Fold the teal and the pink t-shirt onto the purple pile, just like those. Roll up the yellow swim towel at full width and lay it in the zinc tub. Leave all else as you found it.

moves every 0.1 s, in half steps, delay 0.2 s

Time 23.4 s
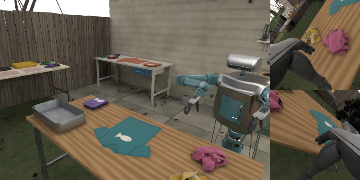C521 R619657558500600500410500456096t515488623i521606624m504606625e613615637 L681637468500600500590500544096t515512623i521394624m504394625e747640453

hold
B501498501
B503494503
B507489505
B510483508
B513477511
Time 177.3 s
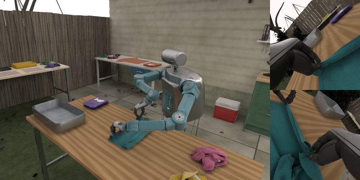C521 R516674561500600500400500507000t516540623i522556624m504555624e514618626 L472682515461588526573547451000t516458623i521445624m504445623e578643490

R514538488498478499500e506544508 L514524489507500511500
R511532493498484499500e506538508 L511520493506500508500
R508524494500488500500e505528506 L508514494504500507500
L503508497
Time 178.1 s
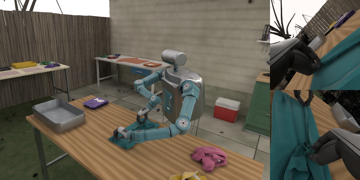C521 R521684557500600500401500484000t516540623i522556624m504554624e516628628 L475688512451581533567559455000t515458623i521445624m504445623e582650492

hold
hold
L499500502
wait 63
R502512499
R505522497e508524500 L501500498
R505520497e510530503 L503500497
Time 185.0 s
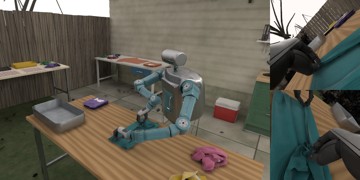C521 R521684557500600500401500484000t516540623i522556624m504554624e516629627 L475688513451581533567559455000t515458623i521445624m504445623e582650492

R502514499e508524502 L503500497
Re503512503 L505500497
L505500497501500498500
Rt500504499i499496499m500501500 Lt500497499i500504499m500499501
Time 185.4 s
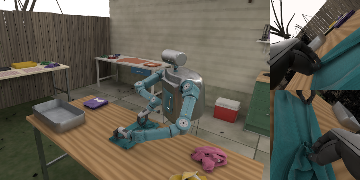C521 R522688557500600500401500484000t516540623i522556624m504554624e517634628 L475688512451581533567559455000t515458623i521445624m504445623e583650492

Rt499497500i499501500m500504501 L502498499499500498500t500503501i500499500m500497501
Rt499491502i500506501m500508502 Lt500507502i500496501m500495502
Rt499493502i500505501m500505502 L501498496499500498500t500508502i500494501m500495501
Rt500490501i500509501m500508501 L503498497497500497500t500508501i500494501m500495501
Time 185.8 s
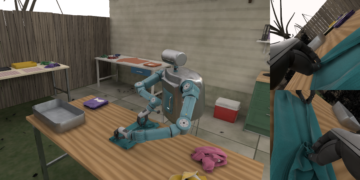C521 R522688557500600500401500484003t516539623i521556625m504557624e517634628 L476687512452582532568558454001t515460623i521445625m504444624e583649491

Rt500496500i500503500m500502500 L503496497497500497500t500504500i500497500m500498500
Rt500491500i500506500m500507500 L505496497497500497500t500504500i500496500m500496500
Rt500496500i500501500m500501500 L506496495497500495500t500502500i500498500m500498500
R499494502500496500500t500491500i500506500m500506500 L509490492496498493500t500504500i500496500m500496500
